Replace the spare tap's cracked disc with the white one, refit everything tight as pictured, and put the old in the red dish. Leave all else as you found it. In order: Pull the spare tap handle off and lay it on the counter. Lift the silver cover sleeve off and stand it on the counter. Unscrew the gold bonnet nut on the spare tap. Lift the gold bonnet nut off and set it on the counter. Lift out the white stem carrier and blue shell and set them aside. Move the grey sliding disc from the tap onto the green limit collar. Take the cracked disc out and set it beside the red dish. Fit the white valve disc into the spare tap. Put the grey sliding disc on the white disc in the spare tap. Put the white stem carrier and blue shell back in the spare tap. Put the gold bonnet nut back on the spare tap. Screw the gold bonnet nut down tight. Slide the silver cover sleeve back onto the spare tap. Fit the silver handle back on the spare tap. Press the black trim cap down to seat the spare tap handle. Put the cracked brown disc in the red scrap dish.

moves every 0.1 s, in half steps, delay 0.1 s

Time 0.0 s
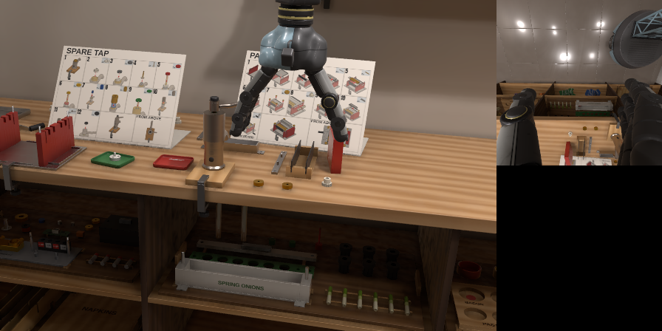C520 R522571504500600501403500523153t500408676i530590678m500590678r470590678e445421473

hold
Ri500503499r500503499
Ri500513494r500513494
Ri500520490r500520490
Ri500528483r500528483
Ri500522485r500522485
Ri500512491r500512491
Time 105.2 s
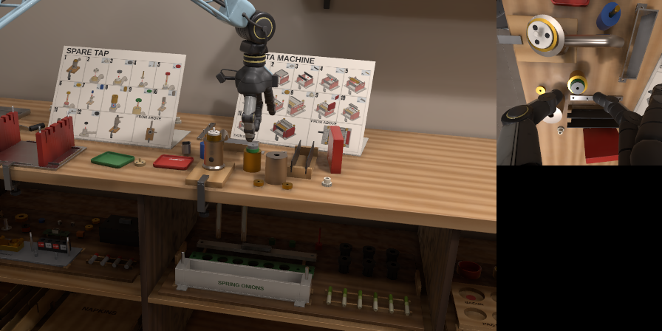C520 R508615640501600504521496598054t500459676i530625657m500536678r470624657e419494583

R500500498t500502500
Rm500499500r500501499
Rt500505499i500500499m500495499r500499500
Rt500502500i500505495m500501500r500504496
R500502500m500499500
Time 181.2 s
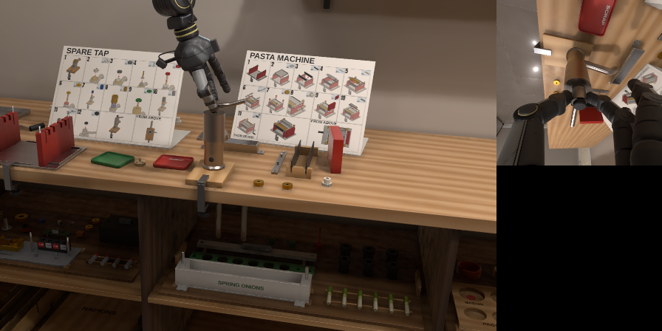C520 R480595631534594506503492600021t500476675i530594676m500521678r470594677e379461575

Rt500499500
hold
Rt500498500m500501500
Rt500497500
R500492500m500502499
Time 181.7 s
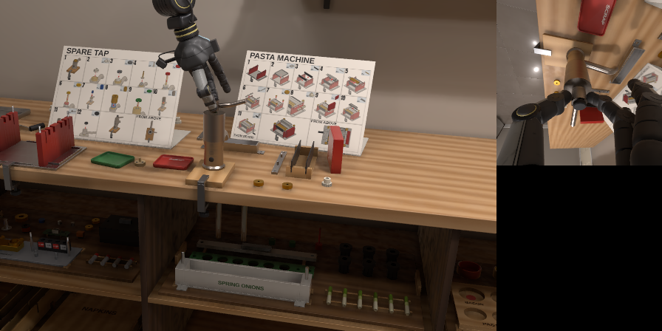C520 R480595631534594506504492600027t500474675i530594676m500523678r470594677e379462575

R500480500m500501499
R500462498500502500500i500514493m500502500r500514493
R500454500500504504500i500520489m500502501r500519489
R504462500498506516500i500520488m500502501r500519489
R508478501499510526500i500515489r500515489
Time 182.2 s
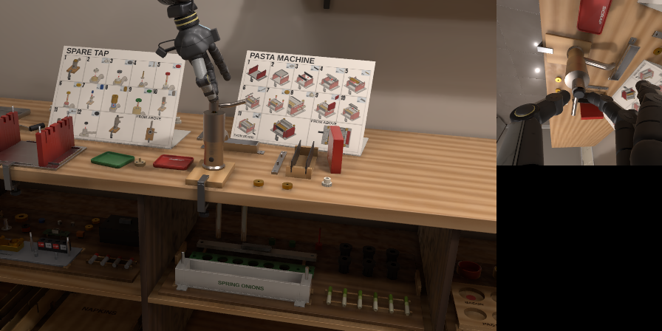C520 R480588631534594506505492600031t500472675i530606671m500525678r470605671e377459572

R510490501501514532500t500499501i500511491m500501500r500512490
R506494501500514534500i500508493r500505495
R506496501501512532500i500505496r500507494
R506498501503510528500
R504500500r500507494
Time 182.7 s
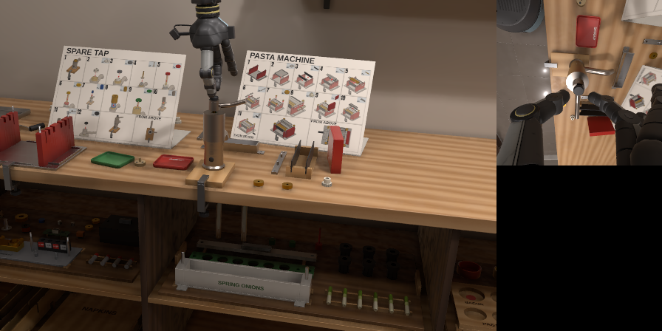C520 R481584632506600503518496598033t500471676i530624657m500527678r470618662e389463571

R502500500501502506500
R498500500r500504496
hold
hold
Rr500504496
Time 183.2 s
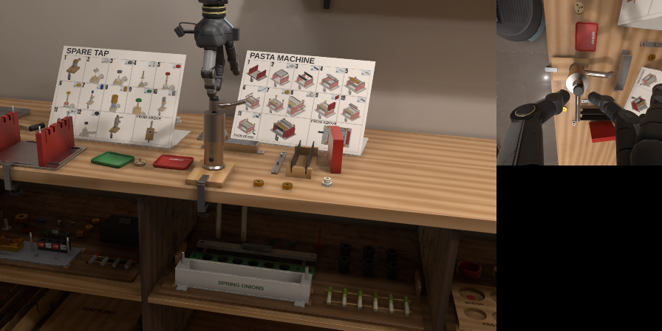C520 R481584631501600504520496598033t500470676i530624657m500527678r470622660e393465571

Rt500504500m500497500r500503497
R500500500500498500500t500506500m500495500
hold
R500500500500500500500t500506500m500495500
R500500500500502500500t500506500m500495500
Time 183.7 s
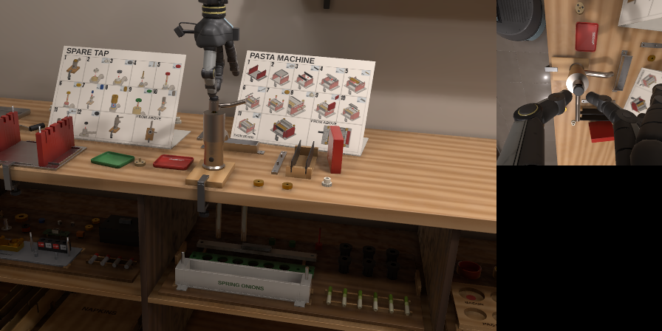C520 R481584631501600504520496598024t500476676i530624657m500522678r470620661e393465571

Rt500506500m500495500
Rt500506500m500495500
R500502500t500506500m500495500
R500504500t500505500m500495500
R500506500t500505500m500495500
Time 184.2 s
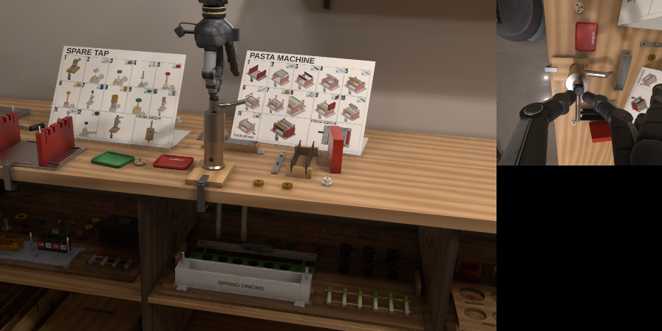C520 R481585632501600504520496598008t500484676i530624657m500515678r470620661e393465571

R500508500t500505500m500495500
R500510500t500505500m500495500
R500512500t500502500m500498500
R498516500t500509496i500498502m500488495r500503497
R498520500t500521489i500494505m500470483r500499500
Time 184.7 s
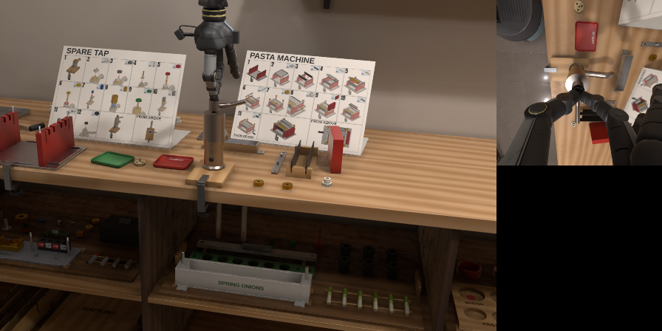C520 R481586632501600504520496598000t500488676i530624657m500510678r470620661e394466572

R500524500t500531481i500493506m500456470r500497503
R500524500t500531480i500492506m500455468r500495504
Rt500530481i500492506m500456469r500495504
R500518500i500492506r500494504
R500512502t500530482i500492505r500495504
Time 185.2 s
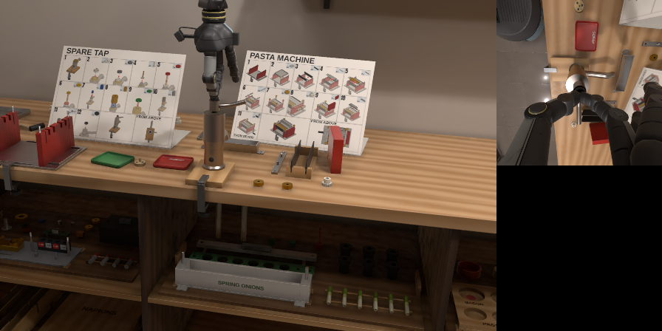C520 R481587631501600504520495598000t500491674i530614666m500507676r470613667e394466572

R500506502i500492505
R498504502i500492505
R498502500i500492505
Ri500493504r500499500
Ri500496502r500499501
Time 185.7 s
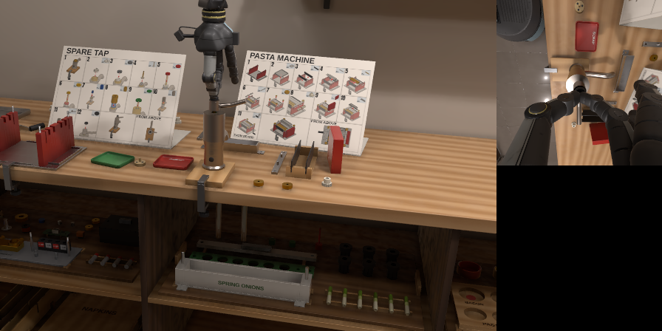C520 R481587631501600504520496598000t500491674i530602673m500507676r470609670e394466572

Rr500497502
Ri500498501r500496502
Rt500521489i500500499m500467480r500497502
Rt500503501i500507496m500486496r500504497
Rt500464511i500516490m500534510r500512492
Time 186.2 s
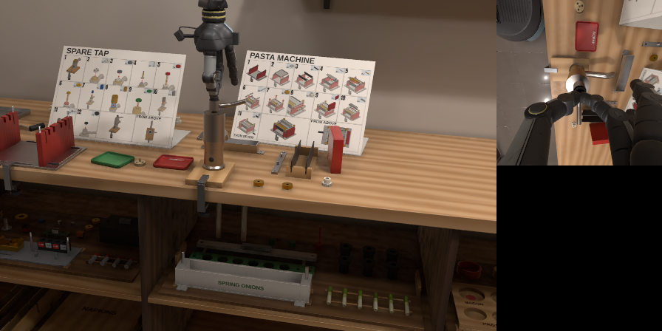C520 R481587631501600504520496598000t500491675i530598675m500507676r470605672e394466572

Rt500431506i500520487m500570506r500515489
Rt500431502i500518488m500575504r500511492
Rt500445493i500512490m500564496r500506495
Rt500469491i500507494m500529492r500505496
Rr500505495
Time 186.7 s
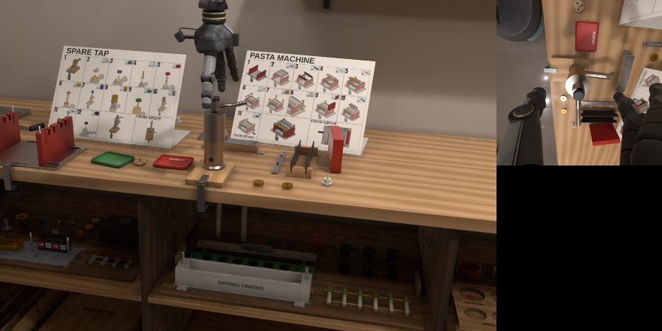C520 R481588632501600504520496598140t500419681i530622659m500582681r470620661e394466572

Rt500492496r500504496
Rr500504497
R500496500t500501499m500497500r500504496
R500490500t500505499m500493500
R500478500t500509500m500490500
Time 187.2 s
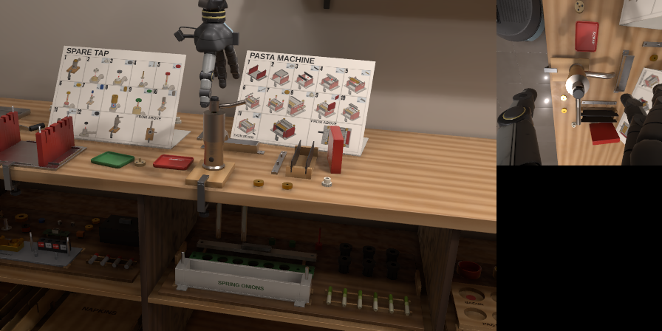C520 R481587631501600504520496598153t500410676i530624657m500588678r470624658e394466572

R498466500t500510500m500490500
R494462501500498500500t500510500m500490500
R486472503500496500500t500508500m500489500
R477492506500496500500t500507500m500489500
R467514507500496500500t500506500m500489500
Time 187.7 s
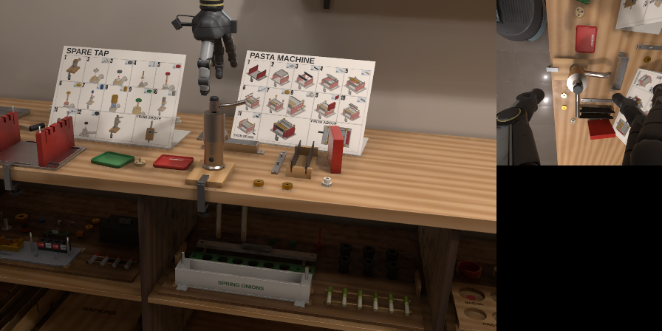C520 R479579632501600504519496598124t500424676i530624657m500571678r470625657e391463569

R457534510500496500500t500507499m500489500
R449546511500494500500t500507499m500489500
R440552512500494500500t500508499m500488500
R438554514500494500500t500508500m500488500
R436556514500494500500t500509500m500488496e478502520
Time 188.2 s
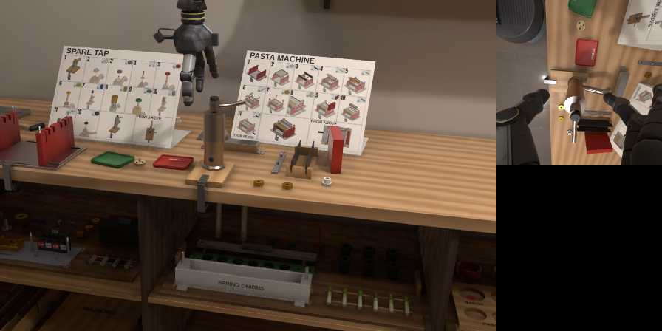C520 R468589634501600504514496599100t500433676i530624657m500556678r470625657e387462570

R436556514500494500500t500509500m500489491
R434556513500494500500t500510500m500489487
R436556514t500510500m500490486
R436558514500494502500t500510500m500490491
R436558514500494500500t500510495m500490495
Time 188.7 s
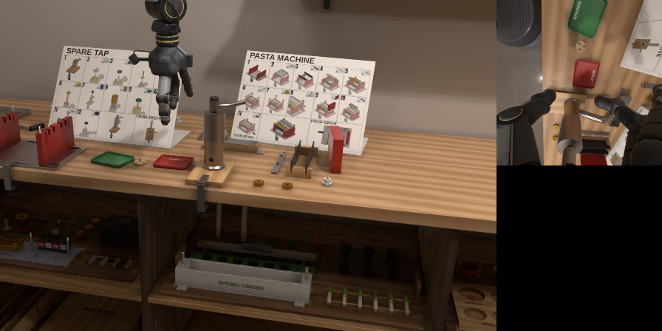C520 R449605638501600504509496599065t500446676i530624657m500535663r470625657e382463575

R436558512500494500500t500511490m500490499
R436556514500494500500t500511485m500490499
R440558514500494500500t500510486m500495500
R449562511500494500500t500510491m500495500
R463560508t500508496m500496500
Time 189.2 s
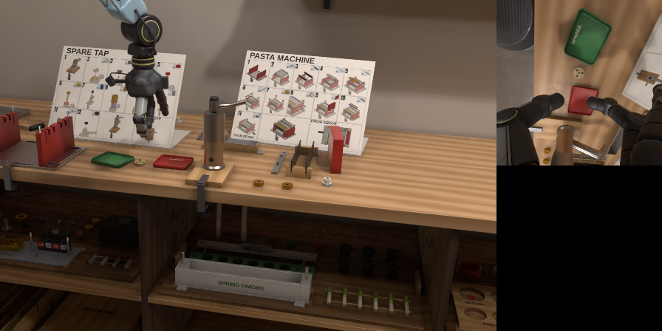C520 R432621642501600504504496600036t500464660i530624657m500522660r470625657e379466581

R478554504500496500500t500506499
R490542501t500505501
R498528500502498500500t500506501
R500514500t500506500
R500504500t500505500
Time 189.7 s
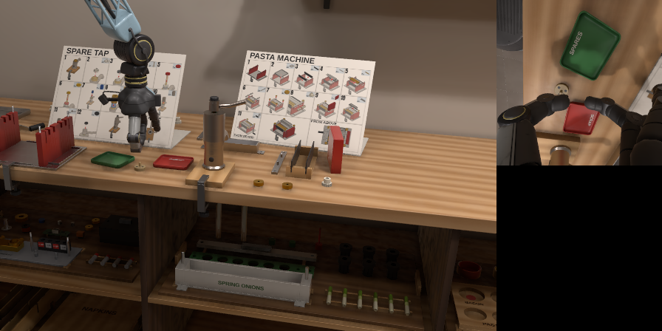C520 R428633642500600504501496600023t500473658i530624657m500519660r470625657e381471587

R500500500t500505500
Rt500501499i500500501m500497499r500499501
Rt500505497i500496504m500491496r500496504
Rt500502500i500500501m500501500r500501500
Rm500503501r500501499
